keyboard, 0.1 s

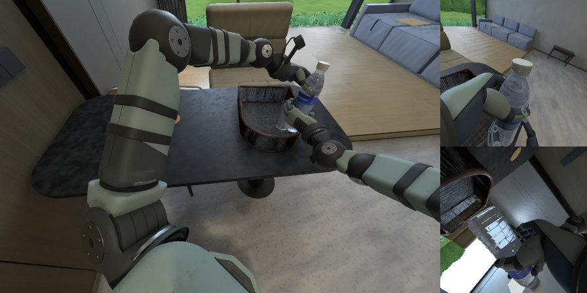R 260 349 443, 46 6 89, -89 -5 46, 50, tips 13 5 105, 18 67 105, 4 67 105, -10 67 102. L 281 288 451, 64 50 -58, -57 -19 -80, 46, tips 14 -12 104, 18 -70 105, 3 -72 105, -10 -75 102. Camera 628, 0 78 63, 100 0 0

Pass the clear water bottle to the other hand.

R> x1 thumb 1 -6 0 index 0 4 0 middle 0 2 0 ring 0 1 0 L> x16
